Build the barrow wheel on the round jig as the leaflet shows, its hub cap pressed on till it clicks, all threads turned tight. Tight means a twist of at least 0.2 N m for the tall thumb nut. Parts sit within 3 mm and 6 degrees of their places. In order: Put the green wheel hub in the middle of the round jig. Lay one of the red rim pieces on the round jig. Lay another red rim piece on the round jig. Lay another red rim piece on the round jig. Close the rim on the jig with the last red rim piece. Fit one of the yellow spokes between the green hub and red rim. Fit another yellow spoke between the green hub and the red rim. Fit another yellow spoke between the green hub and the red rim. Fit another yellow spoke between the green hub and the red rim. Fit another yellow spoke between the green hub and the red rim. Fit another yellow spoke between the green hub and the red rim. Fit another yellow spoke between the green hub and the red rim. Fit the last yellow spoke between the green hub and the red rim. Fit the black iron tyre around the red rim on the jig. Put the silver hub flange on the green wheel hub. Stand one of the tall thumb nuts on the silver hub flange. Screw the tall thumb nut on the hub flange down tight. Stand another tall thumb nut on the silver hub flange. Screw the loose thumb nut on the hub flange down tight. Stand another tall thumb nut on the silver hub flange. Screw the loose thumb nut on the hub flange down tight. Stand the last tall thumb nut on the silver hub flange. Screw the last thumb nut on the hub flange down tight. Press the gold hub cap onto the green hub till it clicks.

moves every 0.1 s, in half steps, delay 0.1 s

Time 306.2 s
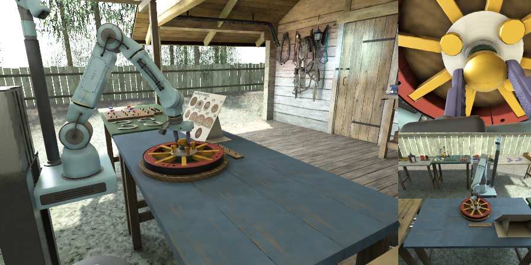C515 R474583509507598520594500467045e415472501

hold
R503502501
R503506501
R503510501
R503510501
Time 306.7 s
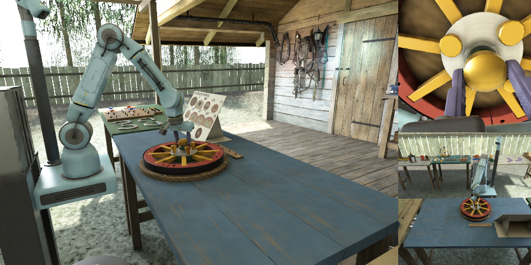C515 R474583510507598520594500467045e416473501

R503510501
R501510502
R500510500
R500510500
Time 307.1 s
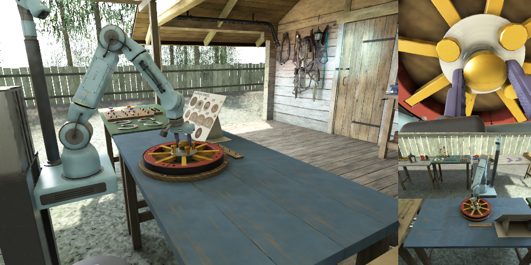C515 R475586510507598520594500467045e418474501

R500512500
R500510500
R501498502
hold
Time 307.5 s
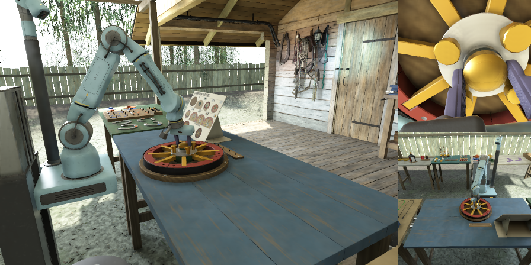C515 R474588510506598520594500467045e419474501

hold
hold
hold
hold
hold
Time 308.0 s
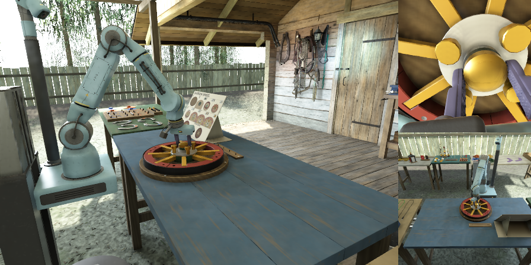C515 R475587510507598520594500467045e419474501

R500504500
R500506500
R500506500
hold
R501502502
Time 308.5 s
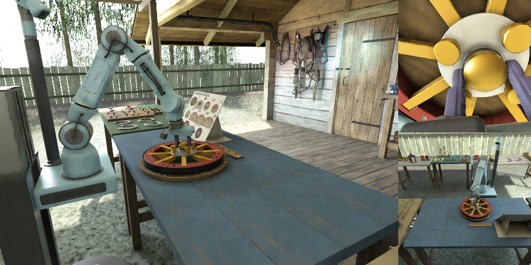C515 R474588510507598520594500467045e419474501

R503504501
R503506501
R501506502
hold
